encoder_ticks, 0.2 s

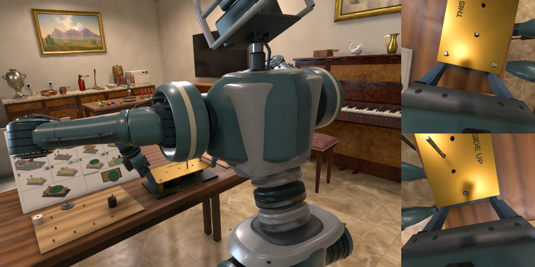R joints 108 23 -128 105 -70 42 150, 417 -38 856, -3 30 -95, 99 12 0, 96. L joints 87 69 -104 120 92 -58 -35, 386 220 856, 5 -35 -93, -99 -12 -1, 96. Torso joints 361. Base. Camera -481 416 1272, 86 -42 -28, -46 -89 -6
3276,2315,597,3245,1249,2522,3756,96,3038,2830,868,3410,3098,1384,1647,96,361,0,0,2048

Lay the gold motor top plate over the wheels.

3276,2315,599,3247,1249,2515,3761,96,3038,2830,871,3414,3103,1387,1642,96,362,0,0,2048
